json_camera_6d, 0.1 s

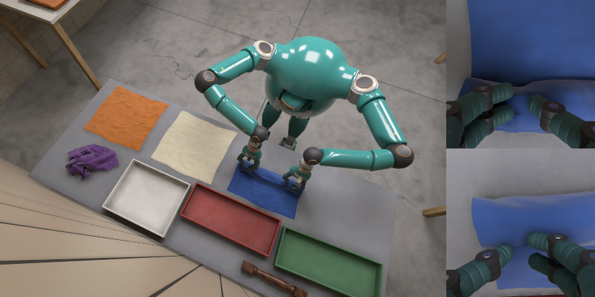R 115 86 1129, -13 62 78, 92 38 -15, 13, tips 0 -15 145, 12 14 146, -12 15 147. L 321 171 1095, -13 61 78, -91 -39 15, 12, tips 0 15 145, 12 -15 147, -12 -14 146. Base. Camera 1116, 2 -42 -91
{"right": {"position": [0.115, 0.086, 1.129], "rotation": [0.383, -0.693, 0.611, 0.915, 0.375, -0.148], "gripper": 0.013, "thumb": [0.000, -0.015, 0.145], "index": [0.012, 0.014, 0.146], "middle": [-0.012, 0.015, 0.147]}, "left": {"position": [0.321, 0.171, 1.095], "rotation": [-0.396, 0.694, -0.601, -0.910, -0.386, 0.154], "gripper": 0.012, "thumb": [0.000, 0.015, 0.145], "index": [0.012, -0.015, 0.147], "middle": [-0.012, -0.014, 0.146]}, "base": [0.000, 0.000, 0.000]}

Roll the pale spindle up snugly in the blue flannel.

{"right": {"position": [0.113, 0.090, 1.127], "rotation": [0.383, -0.694, 0.610, 0.915, 0.376, -0.147], "gripper": 0.014, "thumb": [0.000, -0.015, 0.145], "index": [0.012, 0.015, 0.147], "middle": [-0.012, 0.015, 0.146]}, "left": {"position": [0.320, 0.175, 1.094], "rotation": [-0.396, 0.694, -0.601, -0.910, -0.386, 0.153], "gripper": 0.014, "thumb": [0.000, 0.016, 0.145], "index": [0.012, -0.014, 0.146], "middle": [-0.012, -0.015, 0.147]}, "base": [0.000, 0.000, 0.000]}
